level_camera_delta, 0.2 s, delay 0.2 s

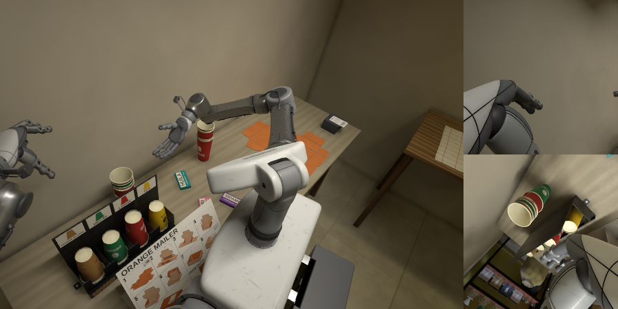R -191 728 807, -55 -21 -81, -12 98 -17, 104, tips 9 -10 133, 25 113 135, 7 112 135, -11 113 132. L -401 536 516, 23 79 57, 40 46 -79, 104, tips 9 10 133, 25 -110 136, 7 -113 136, -11 -44 71. Base. Camera 1164, 9 69 72, 99 -12 0

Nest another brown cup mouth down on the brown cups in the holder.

R563514596549486485500t500500500m500500499r500500500 L500500499t500499500i500497499m500500500r500500500 B500500500
